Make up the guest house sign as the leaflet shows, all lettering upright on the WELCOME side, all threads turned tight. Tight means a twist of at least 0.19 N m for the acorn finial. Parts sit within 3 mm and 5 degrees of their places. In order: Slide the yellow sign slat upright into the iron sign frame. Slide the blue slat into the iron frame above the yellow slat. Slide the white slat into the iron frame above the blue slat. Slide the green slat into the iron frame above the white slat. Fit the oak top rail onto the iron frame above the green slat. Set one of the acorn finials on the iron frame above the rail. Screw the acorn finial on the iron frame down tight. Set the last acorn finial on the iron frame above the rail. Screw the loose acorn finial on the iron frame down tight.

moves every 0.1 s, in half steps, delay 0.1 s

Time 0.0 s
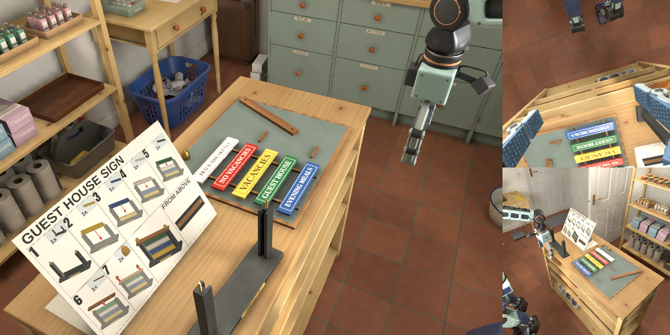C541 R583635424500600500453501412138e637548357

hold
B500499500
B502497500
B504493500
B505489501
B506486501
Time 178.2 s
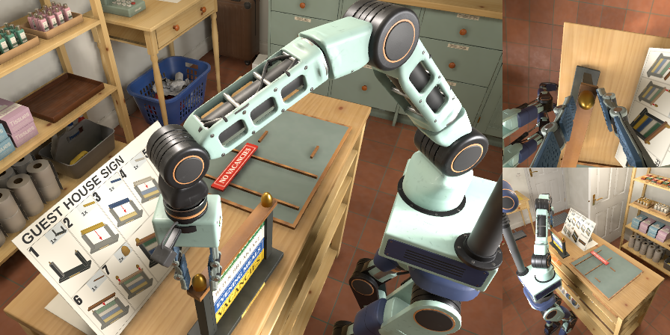C541 R474660360500600500401500485038e545569406

R500500500498392499500
R500500500497392501500
R500500500499392502500e487506525
R500500500499390502500
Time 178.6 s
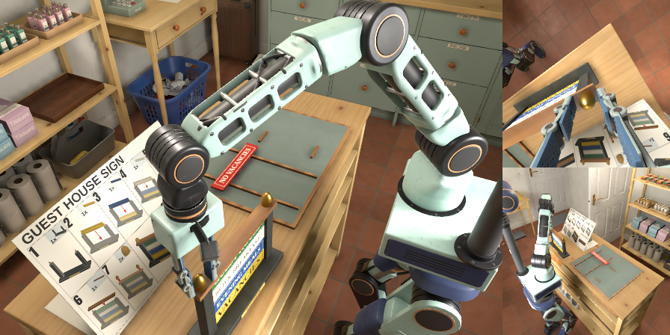C541 R474660360500600500443500418038e543570411

R500500500500390500500
R502500501500390500500
R501500498498390499500
R500500500498390499500
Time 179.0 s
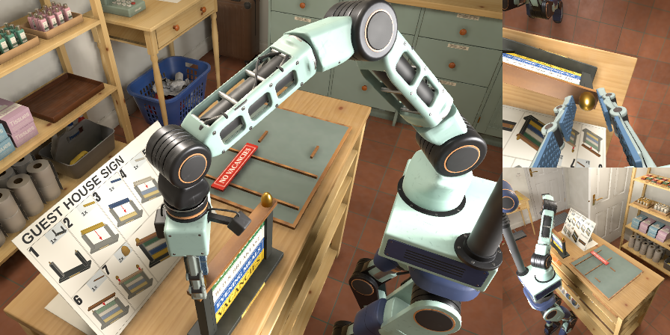C541 R474660360500600500522500402038e540572415

R500502500500392500500
R500500500500392500500
R500500500500390500500e481516525
R500500500497390501500
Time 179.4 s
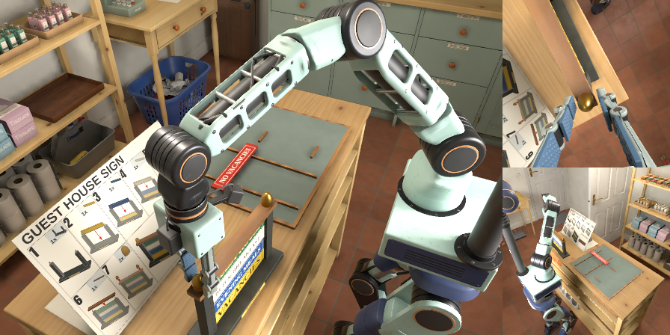C541 R474660360500600500586500449038e537575420

R500500500497390501500
R500500500500390500500
R501500498500392500500
R500502500500392500500
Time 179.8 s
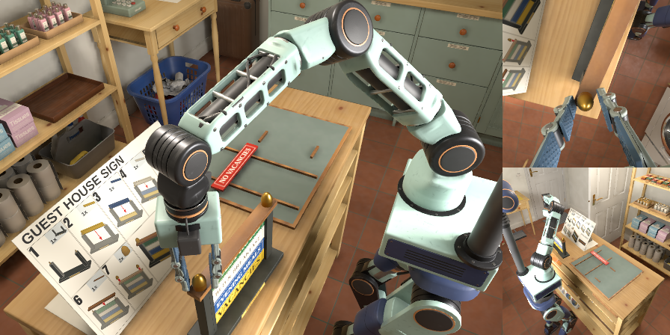C541 R474660360500600500596500529038e533578424

R500500500499390502500e483522521
R500500500497390501500
R500500500498390499500
R500500500500390500500
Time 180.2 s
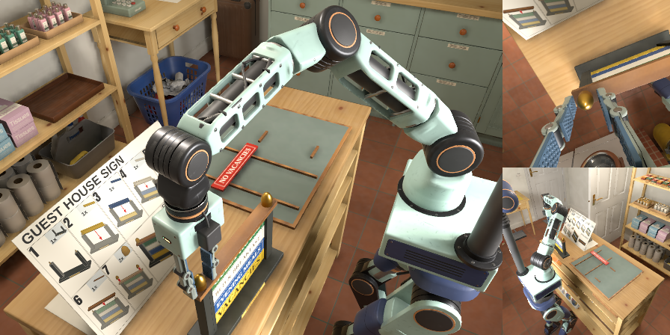C541 R474660361500600500544500590038e529583428

R501500498500390500500
R500500500499390502500
R499500502499394502500e484524517
R500500500500428500500
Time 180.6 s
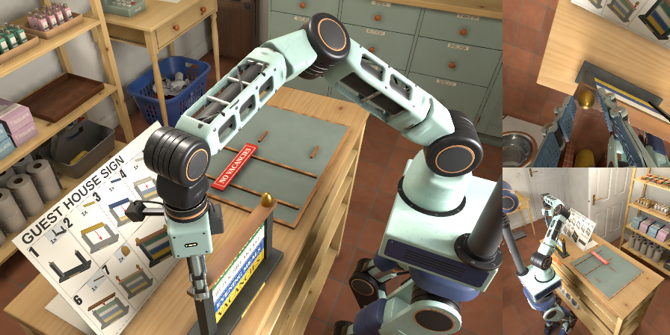C541 R474660360500600500465500593038e526587431

hold
R501500498500494500500
R502500501500500500476
hold
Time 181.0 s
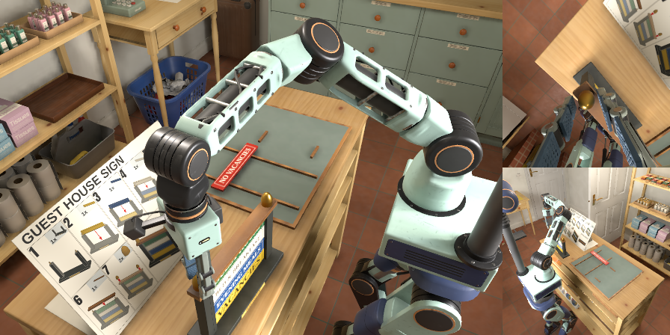C541 R474660360500600500444500583038e526588431

hold
hold
R501500498500504500500
R501500498500536500500
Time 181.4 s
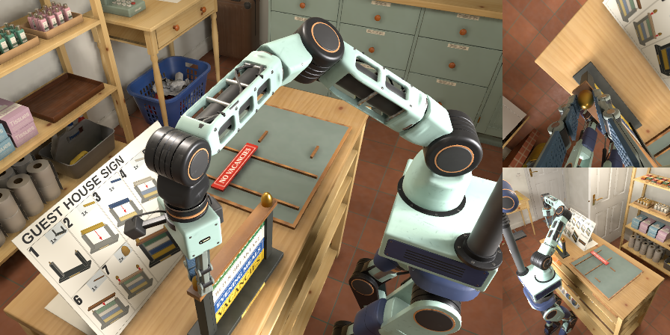C541 R474660361500600500445500583025e526588431

R501500498500580500500
R500500500500604500500
R500500500501608498500e514480488
R500500500501610498500
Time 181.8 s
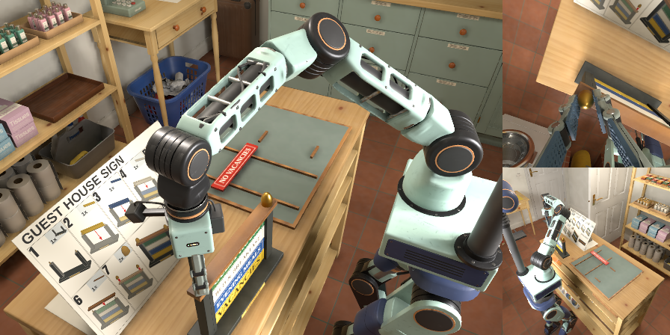C541 R474660360500600500500500600024e529584429

R499500502501612498500
R499500502502610501500
R501500503503608499500e516482483
R500500504503610499500
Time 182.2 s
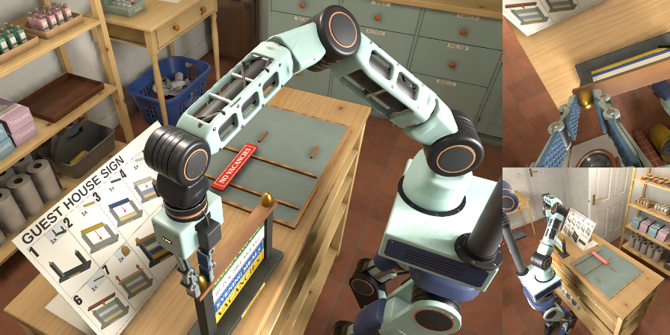C541 R474660360500600499574501567024e532579425

R500500504503608499500
R502500505503610497500
R502500505503610497500e512488481
R502500505503610497500
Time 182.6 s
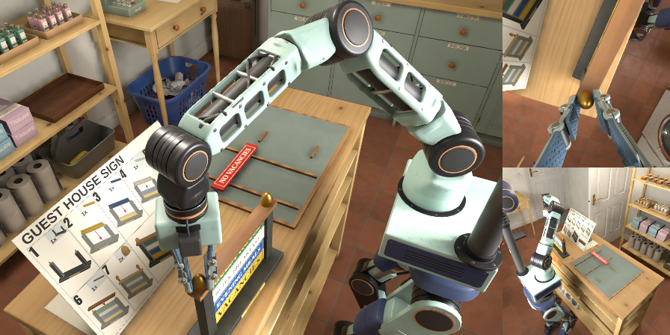C541 R473660360500600499600500492024e536575421

R504500506503608499500
R505500504503610499500
R505500504502610496500
R505500504502610496500
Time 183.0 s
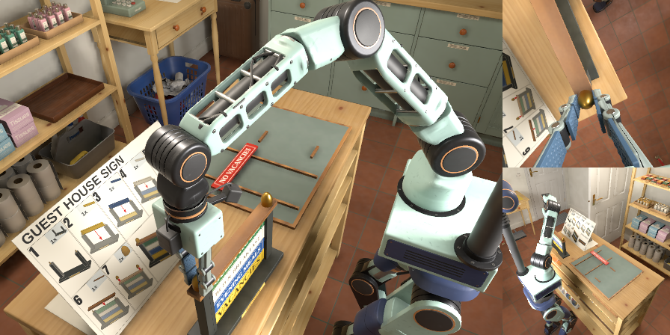C541 R473660360499600499562500421024e539572416

R506500502503608499500
R506500502503608499500e511492483
R506500502502608496500
R506500502502610496500
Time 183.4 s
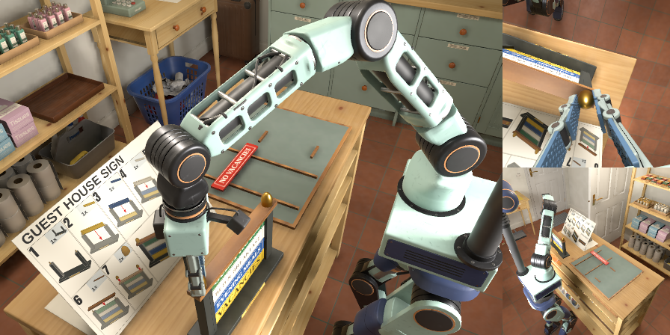C541 R473660360499600500485500401024e542571413

R506500500503610499500
R506500500503610499500
R504500500501610498500
R504500500501610498500
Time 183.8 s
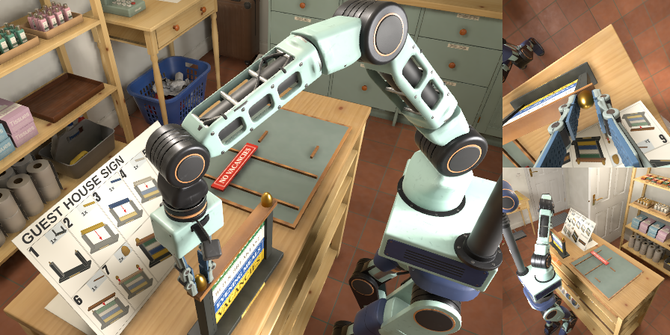C541 R473660361500600500417500444024e545569408

R504500500503608499500
R503500499503610499500
R503500499501608498500
R503500499501610498500e506500485
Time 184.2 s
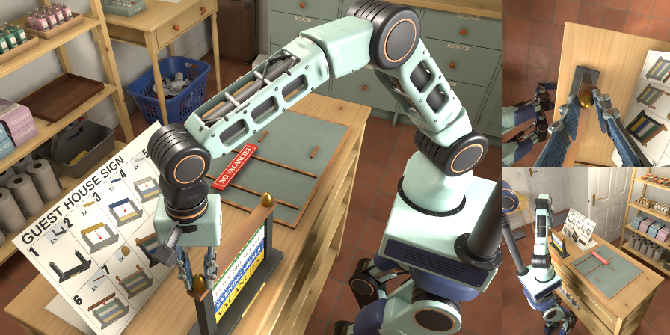C541 R474660361500600500403500522024e548568403

R501500498501606498500
R500500500501572498500
R500500500500530500500
hold
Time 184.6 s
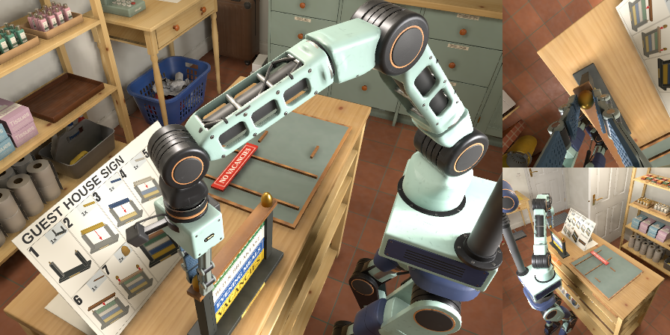C541 R474660360500600500434500575024e549568401

hold
R500500500500500500514
hold
hold
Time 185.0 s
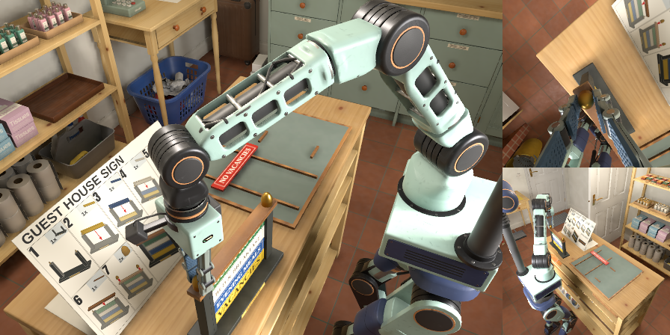C541 R474660360500600500435500576030e549568401

hold
hold
hold
R500500500500482500500
R500502500500440500500
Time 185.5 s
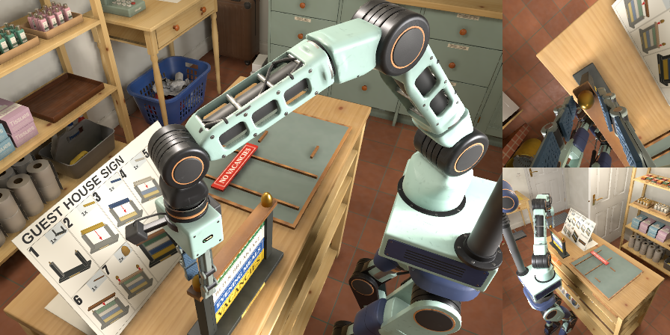C541 R474660360500600500434500575038e549568401

R500502500500406500500
R500502500498392499500
R500500500498392499500
R499500502500390500500
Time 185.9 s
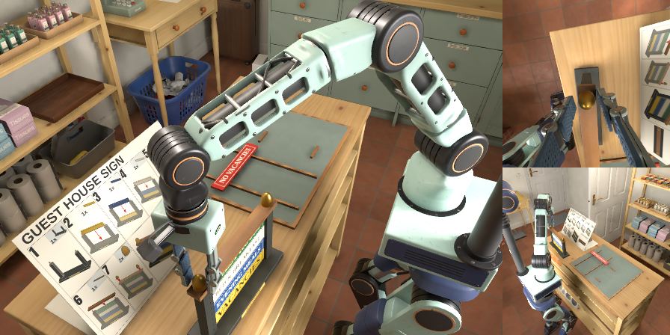C541 R474660360500600500401500515038e546569405

R500500500499392502500
R500500500497390501500
R500500500498390499500
R500500500500392500500e483508525
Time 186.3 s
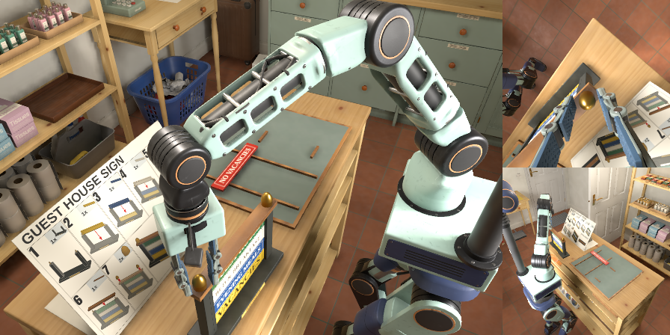C541 R474660361500600500421500438038e544569409

R501500498500390500500
R500500500500390500500
R500500500498392499500
R500500500498390499500
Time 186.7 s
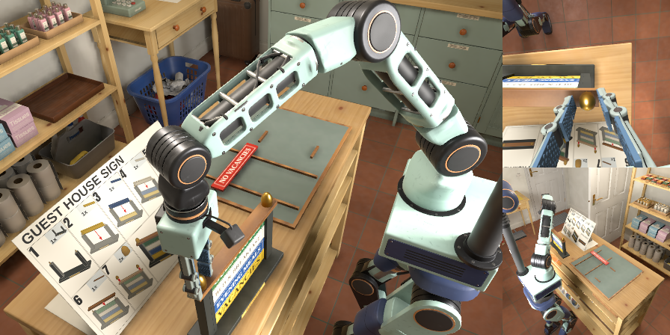C541 R474660360500600500491500400038e541571414

R500500500499390502500
R500500500499390502500
R500500500500392500500
R500500500500390500500
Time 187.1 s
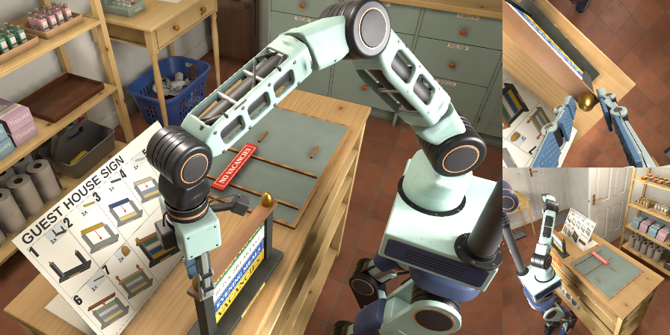C541 R474660360500600500567500426039e538573418

R500500500498390499500e481518525
R500500500498390499500
R499500502500390500500
R500500500499390502500
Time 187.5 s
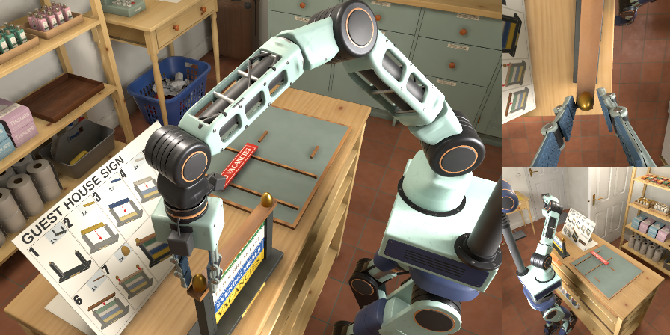C541 R474660361500600500600500499038e534577422

R501500498499392502500
R500502500500390500500e480522522
R500502500500390500500
R499500502500392500500
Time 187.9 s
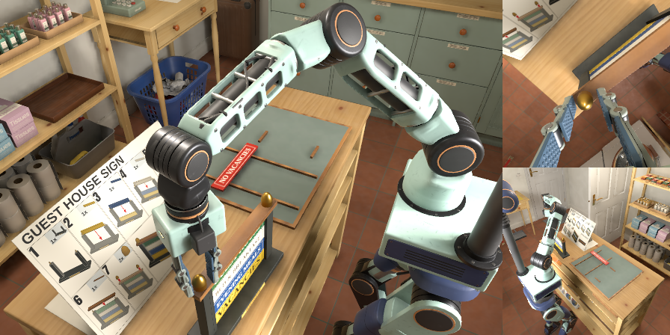C541 R474660360500600500569500572038e531581426

R502500501498390499500
R501500498498390499500
R498500499499390502500e482526516
R500500500499390502500
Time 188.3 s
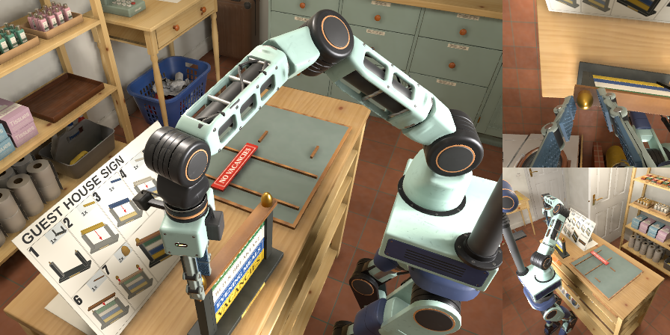C541 R474660360500600500494500600038e527586430

R500500500500408500500
R500500500500450500500
R500500500500486500500
hold
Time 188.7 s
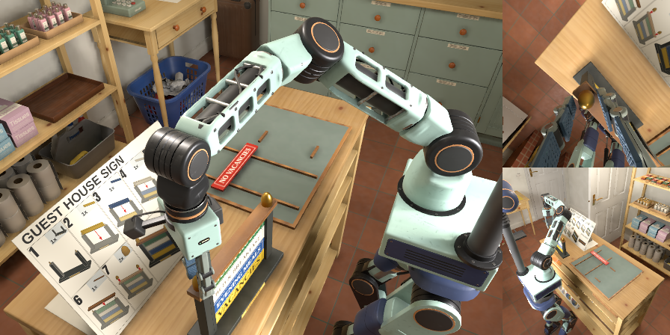C541 R474660360500600500445500583039e526588431

R500500500500500500476
hold
hold
hold
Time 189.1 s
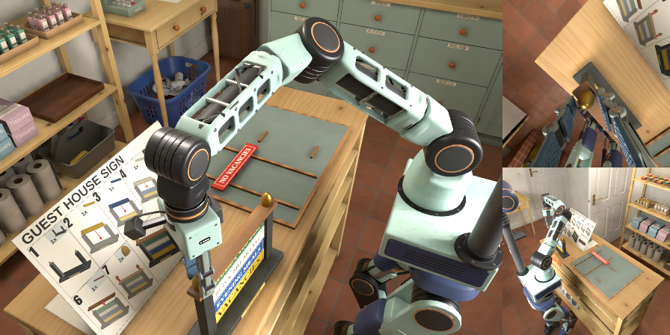C541 R474660360500600500444500583026e526588431

hold
hold
R501500498500518500500
R501500498500560500500
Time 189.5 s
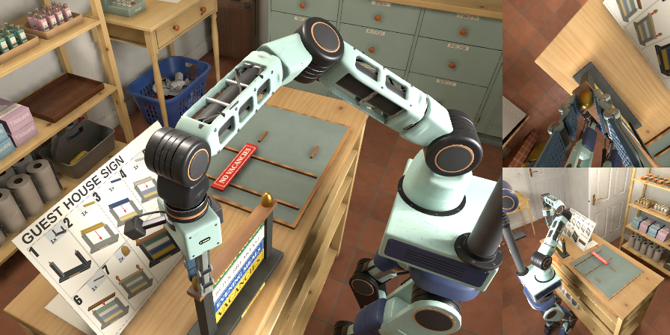C541 R474660360500600500446500584025e526588431

R500500500500594500500e512484492
R500500500500608500500
R500500500501610498500
R500500500501610498500
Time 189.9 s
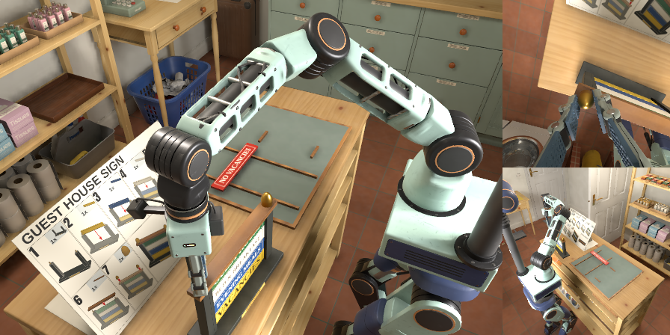C541 R474660360500600500511500599025e529583428

R499500502503610499500
R501500503503608499500e515480485
R501500503503610499500
R501500503503610499500
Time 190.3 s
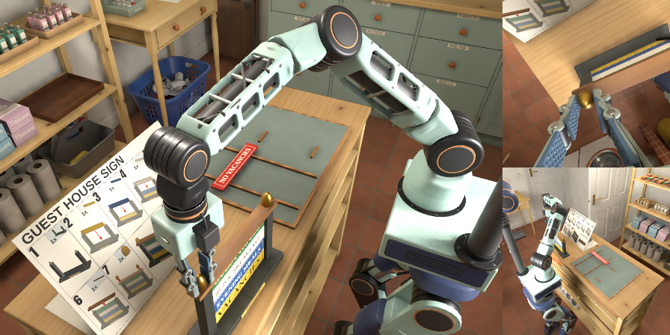C541 R474660360500600499580500560025e532579425

R500500504503610499500
R502502505503610499500
R502502505503610499500e511488483
R503502503503610497500
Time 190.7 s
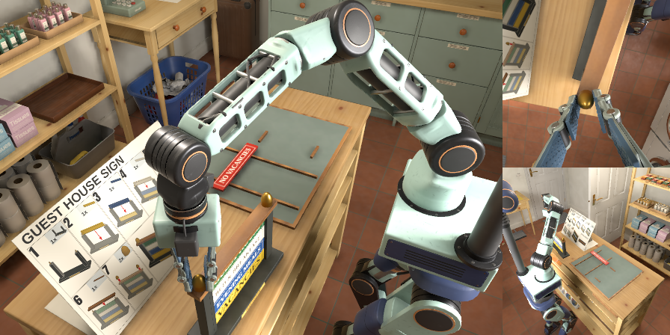C541 R473660360499600499598500482025e536575421

R505502504502610496500
R505502504501610498500
R505502504503608499500
R505502504503608497500
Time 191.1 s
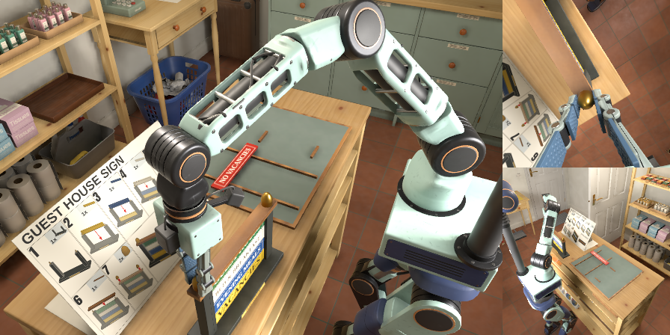C541 R473660360499600499554500416025e539572416

R506502502502610496500
R506502502501610498500
R506502502503610499500
R504502502503610499500e509496484
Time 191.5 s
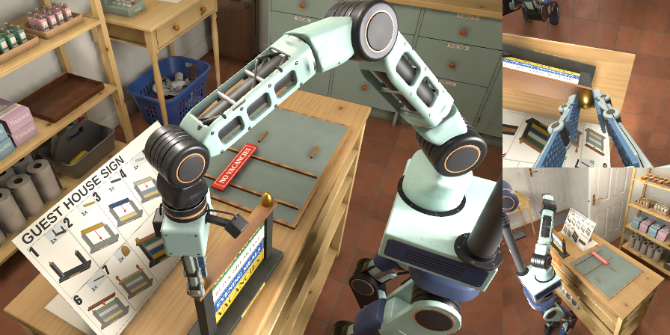C541 R473660360500600499475499403024e543570411

R504500502501610498500
R504500502501610498500
R504500500501610498500
R504500500501608498500
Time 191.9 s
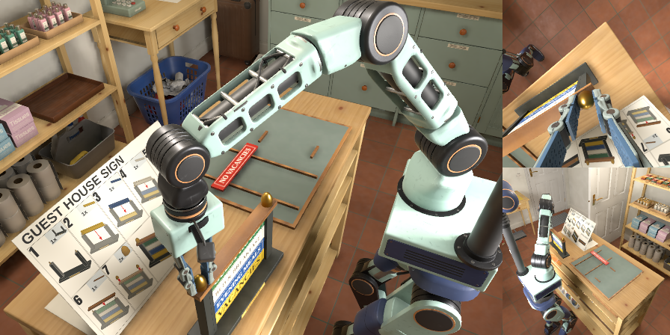C541 R473660360500600499412499453024e545569408

R503500499501608498500
R503500499503608497500
R502500501503610497500
R502500501501610498500
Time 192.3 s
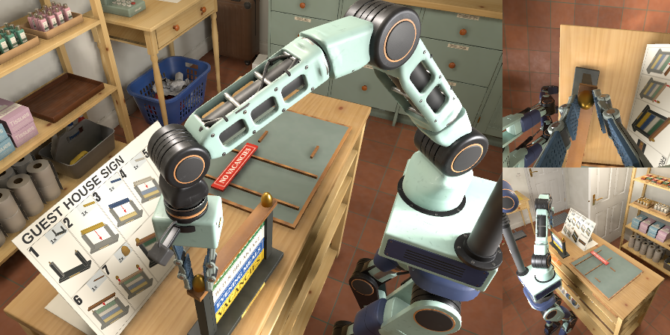C541 R474660360500600500405500532024e547569403

R502500501500592500500
R500500500500550500500
hold
hold
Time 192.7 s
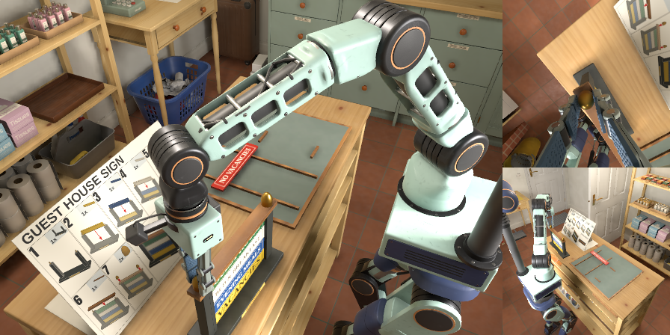C541 R474660360500600500435500576024e549568401

R500500500500500500513
hold
hold
hold
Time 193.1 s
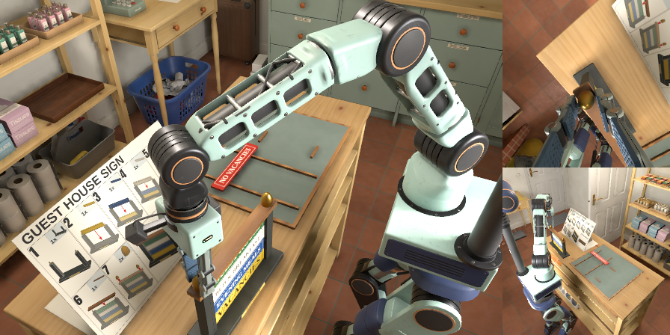C541 R474660360500600500435500576038e549568401

R500500500500496500500
R500502500500462500500
R500502500500420500500
R500502500500396500500e485502524
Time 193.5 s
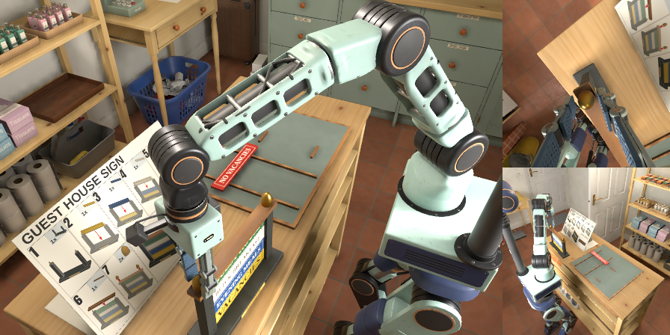C541 R474660360500600500421500562038e548568402

R500500500500390500500
R500500500498390499500
R500500500497390501500
R500500500497390501500
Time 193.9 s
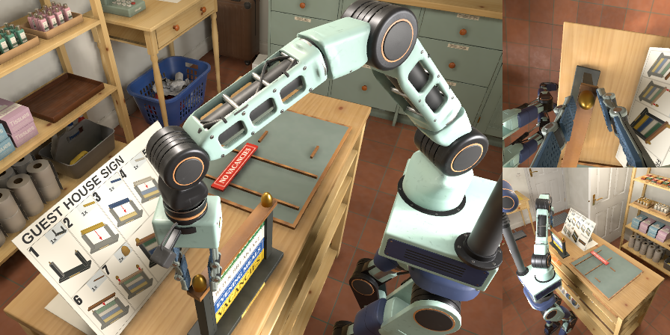C541 R474660360501600500401501485038e545569407

R500500500500392500500
R500500500500390500500
R500500500500390500500
R502500501498392499500
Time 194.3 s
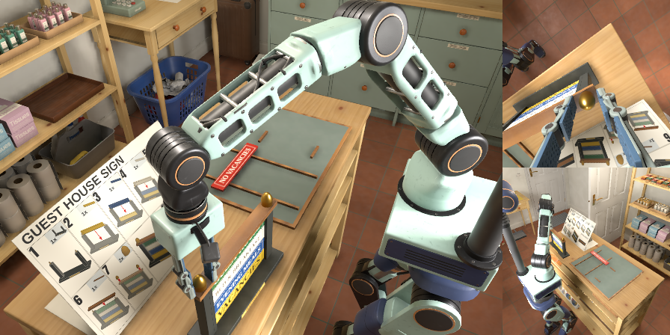C541 R474660360500600500444500417038e543570411

R500500500498392499500
R500500500499390502500e485510526
R500500500499392502500
R500500500498392499500
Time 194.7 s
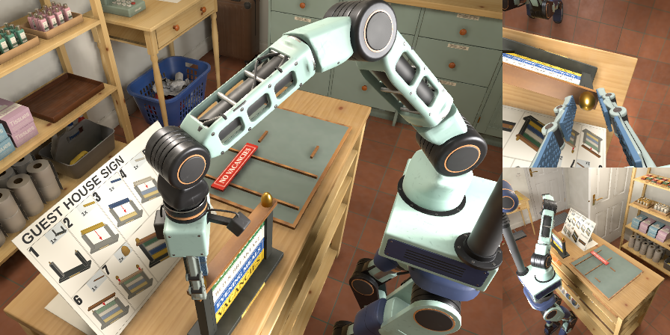C541 R474660360500600500522500402038e540572416

R500500500498392499500
R500500500500390500500
R502500501500390500500
R501500498499392502500
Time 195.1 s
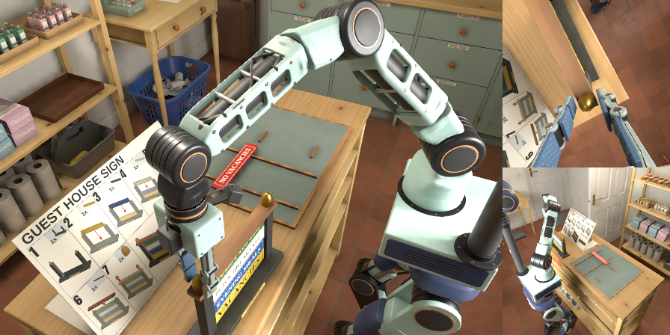C541 R474660360500600500587500450038e536575420

R500500500499392502500
R500502500500392500500e480522522
R498500499500390500500
R498500499498390499500
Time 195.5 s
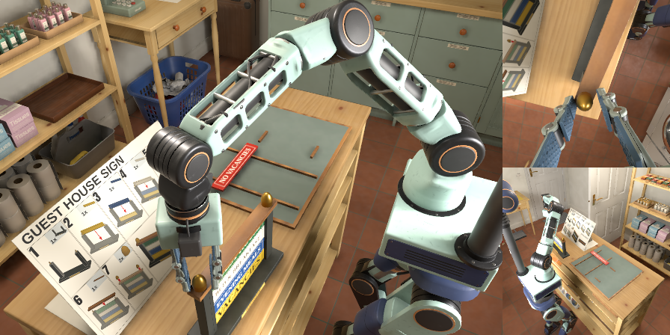C541 R474660360500600500596500528038e533578424

R502500501498392499500
R500502500500390500500
R500500500499390502500
R500500500497392501500e483524521
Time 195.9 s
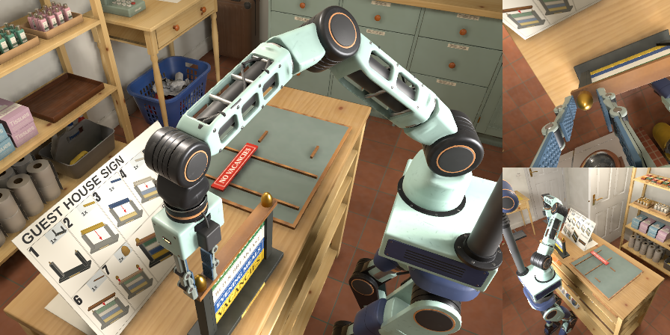C541 R474660360500600500544500590038e530582428

R502500501500392500500
R500500500500390500500
R501500498500394500500
R500500500498428499500
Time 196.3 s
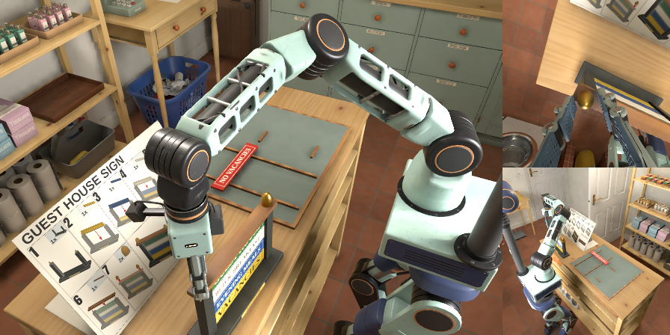C541 R474660360500600500465500594038e526587431

R500500500500472500500
hold
R500500500500500500476
hold
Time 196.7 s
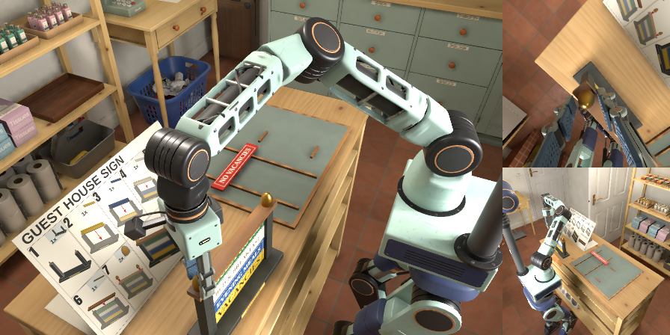C541 R474660360500600501445500583038e526588431

hold
hold
hold
hold
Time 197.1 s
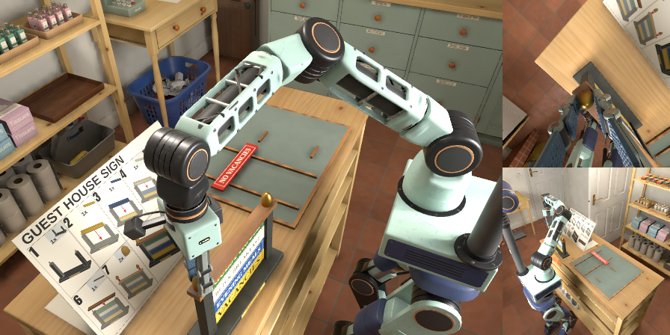C541 R474660361500600500445500583025e526588431

R501500498500504500500
R501500498500538500500e502496501
R501500498500580500500
R500502500500602500500
